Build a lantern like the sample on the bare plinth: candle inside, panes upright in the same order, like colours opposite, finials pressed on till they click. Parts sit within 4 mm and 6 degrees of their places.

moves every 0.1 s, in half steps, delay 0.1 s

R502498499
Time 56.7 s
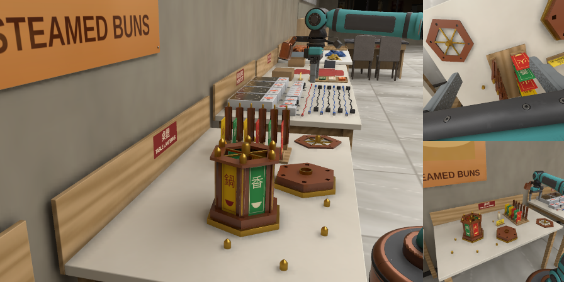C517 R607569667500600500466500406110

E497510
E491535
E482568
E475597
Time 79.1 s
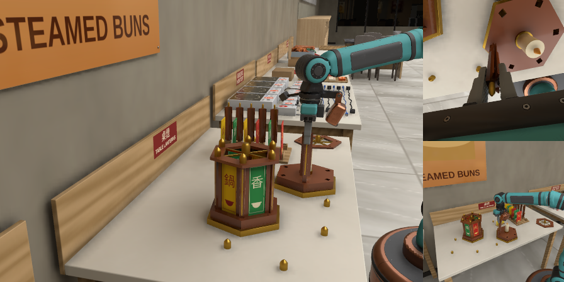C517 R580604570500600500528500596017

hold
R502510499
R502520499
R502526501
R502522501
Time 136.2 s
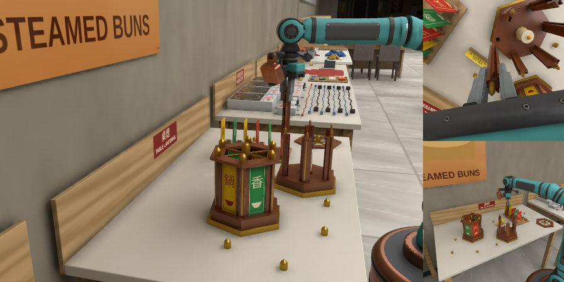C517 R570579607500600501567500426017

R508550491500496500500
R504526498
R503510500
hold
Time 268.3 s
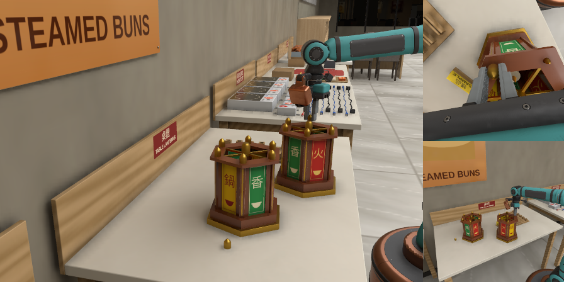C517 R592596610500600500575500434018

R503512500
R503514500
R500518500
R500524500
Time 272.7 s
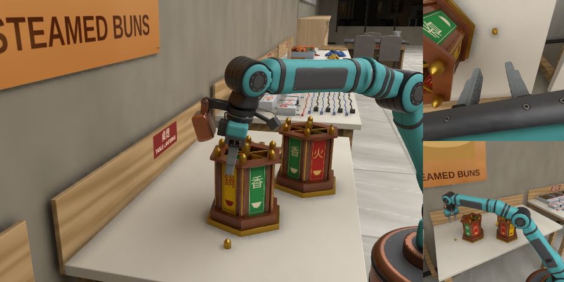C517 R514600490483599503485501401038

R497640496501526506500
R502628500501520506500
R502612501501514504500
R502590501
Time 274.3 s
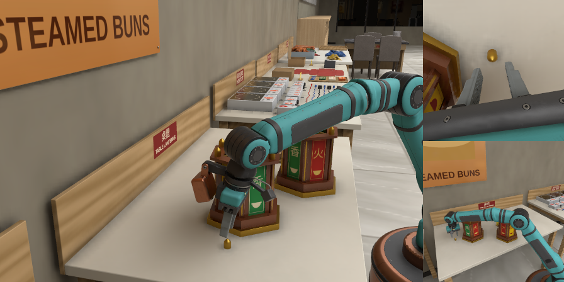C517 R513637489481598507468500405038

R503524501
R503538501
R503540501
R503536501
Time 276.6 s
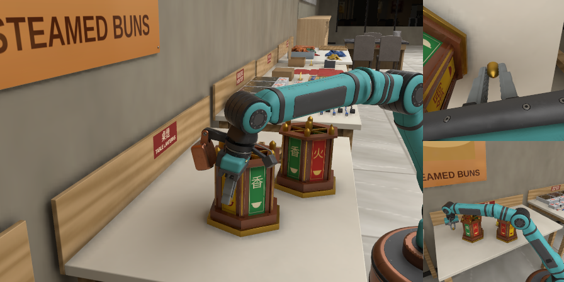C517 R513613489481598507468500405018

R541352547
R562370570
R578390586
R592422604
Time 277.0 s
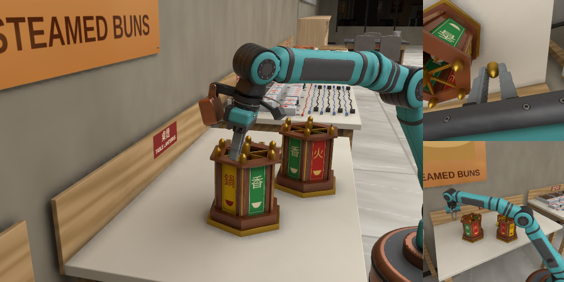C517 R519587496481598507468500405018

R600448614
R606476620
R609492621
R610502623
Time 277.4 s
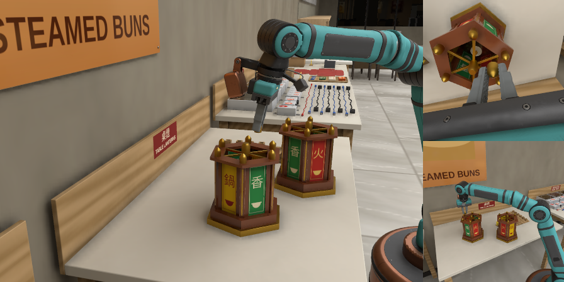C517 R533577512481598507468500405018

R609506623
R610508623
R610508623
R610508623
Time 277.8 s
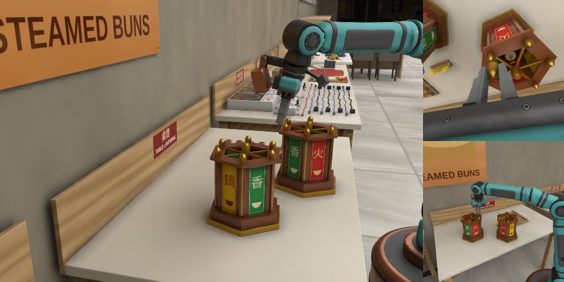C517 R552578534481598507468500405018

R609510623
R610510623
R609512623
R609512623
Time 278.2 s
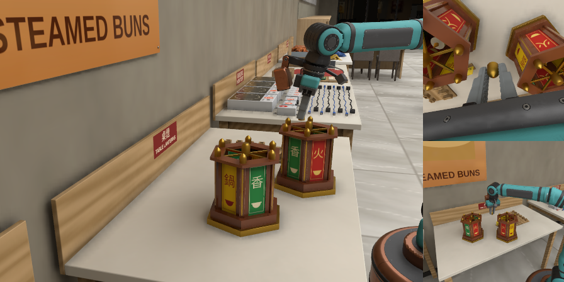C517 R571580555481598507468500405018

R609514621
R603516617
R599518610
R585520596
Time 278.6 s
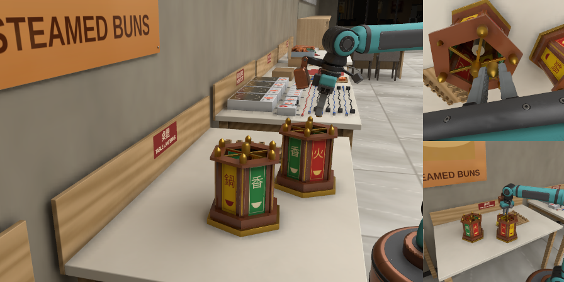C517 R592583580481598506468500405018

R571522579
R546526554
R527530531
R511522513
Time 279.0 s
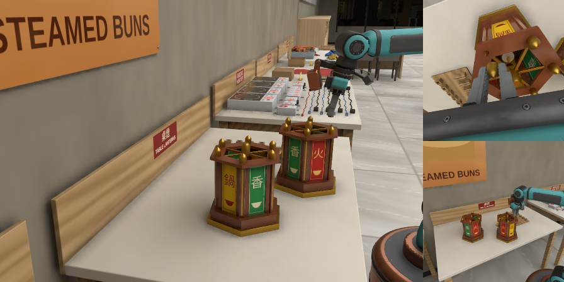C517 R605587594481598506468500405018

R505510502
hold
hold
hold
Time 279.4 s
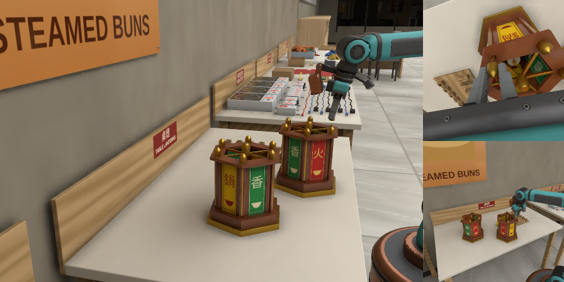C517 R606590596481598507468500405018

hold
hold
hold
R502500499
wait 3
R502498499
R501502497
R501508497
R501510497
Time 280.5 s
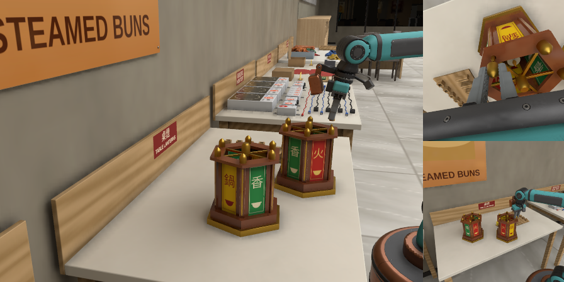C517 R606591596481598507468500405018

R502512499
R502512499
R502512499
R502512499
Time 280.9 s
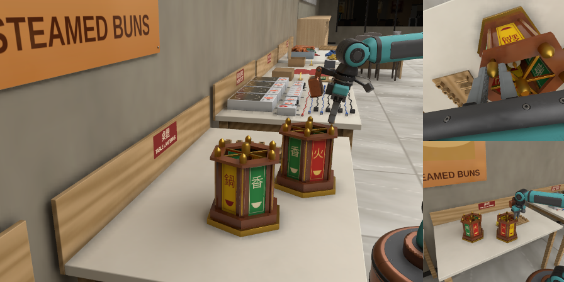C517 R606593596481598507468500405018

R503512501
R503512501
R502512499
R502512499
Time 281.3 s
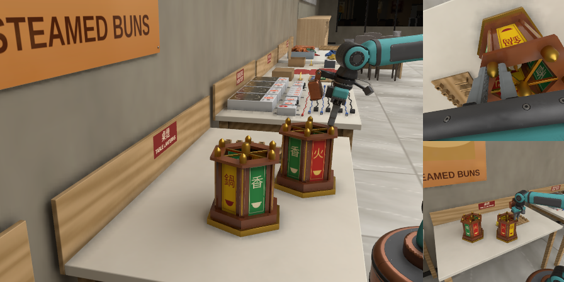C517 R606596596481598507468500405018

R502512499
R502516499
R500522500
R500526500500500500500
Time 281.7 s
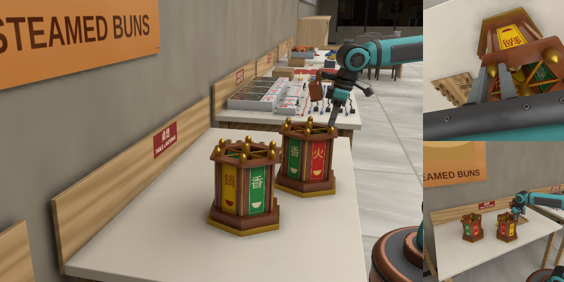C517 R606596596480598507468500405018

R500498500
hold
hold
hold
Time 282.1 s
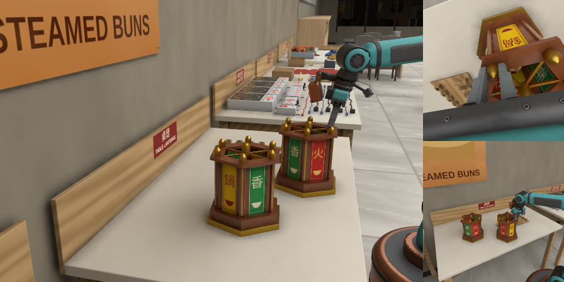C517 R606597596480598507468500405018

hold
hold
R502494499500500500514
hold
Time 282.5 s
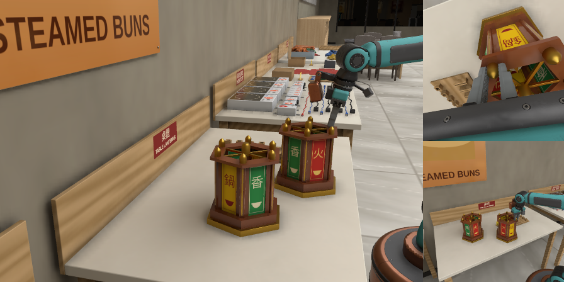C517 R606597596480598507468500405018

hold
hold
R502494499
R503474501
R502448499
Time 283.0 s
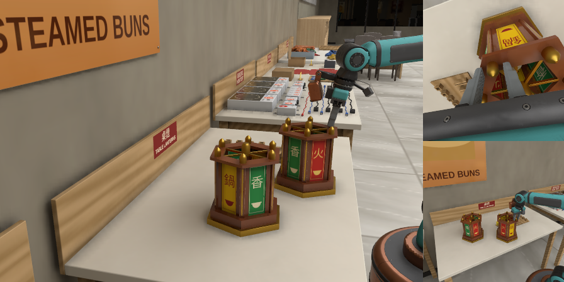C517 R606596596481598507468500405032

R499418498499500498500
R492396496498500494540
R481388494496500489540
R468394492494500483538
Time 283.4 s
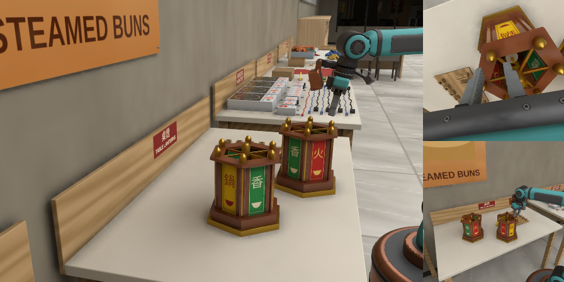C517 R605584595482598507468500405042

R460412488493500479500
R457434485492500477500
R462456488493500479500
R469472489494500483500
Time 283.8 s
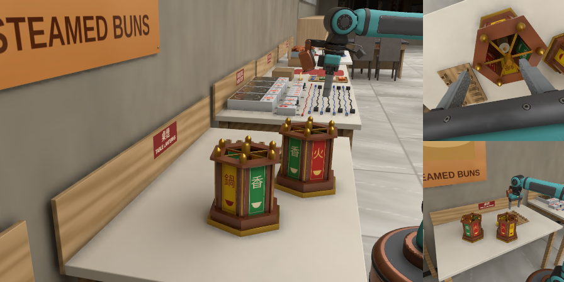C517 R599568593492600503468500405080

R484484495
hold
R502496499
hold
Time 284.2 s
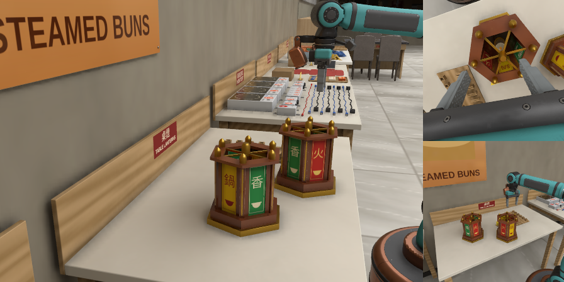C517 R594565592500600500468500405080

hold
hold
hold
hold
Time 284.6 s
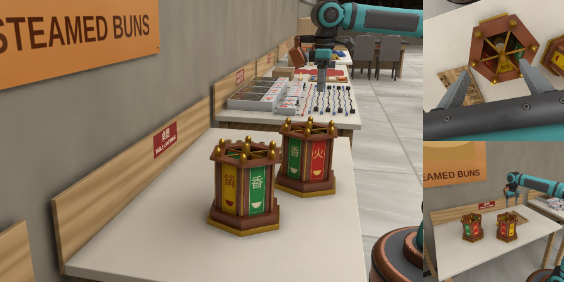C517 R594565592500600500468500405080

hold
hold
hold
hold
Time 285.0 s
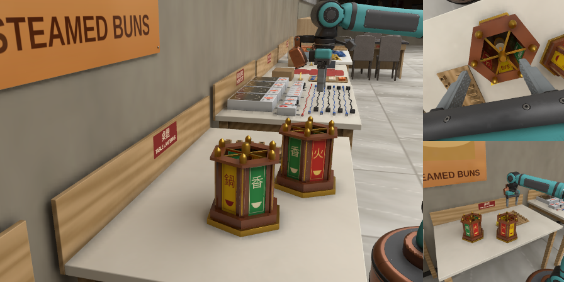C517 R594565592500600500468500405080

done
